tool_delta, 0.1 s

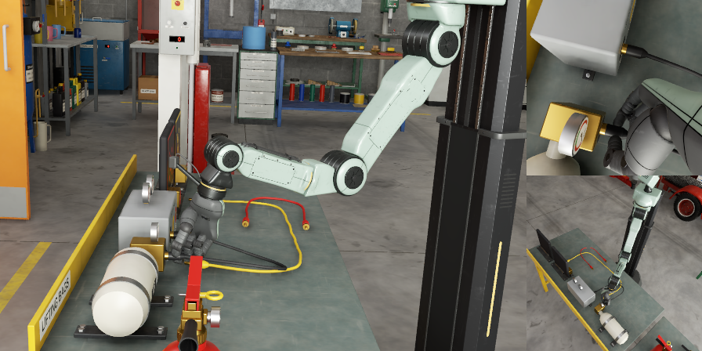R -171 584 1463, -39 68 -62, 7 69 72, 5, tips 20 40 128, 24 74 131, 8 54 76, -13 52 68. Base. Camera 632, 1 25 97, 100 -5 0

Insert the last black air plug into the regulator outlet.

R498490473497500499499t501500499i500500499m500500500r500500500
